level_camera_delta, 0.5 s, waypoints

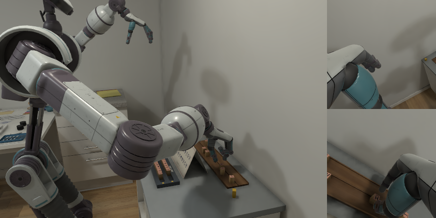R 241 547 981, 3 100 0, 98 -3 21, 11, tips 22 36 153, 23 80 155, 9 54 93. L -152 36 1559, 0 100 0, -97 0 -22, 119, tips 21 14 152, 30 -130 154, 6 -130 154. Base. Camera 619, -1 30 95, 100 3 0

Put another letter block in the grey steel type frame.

R507522501500500500498t500502500i500497500m500500500 L500500500 B500500500
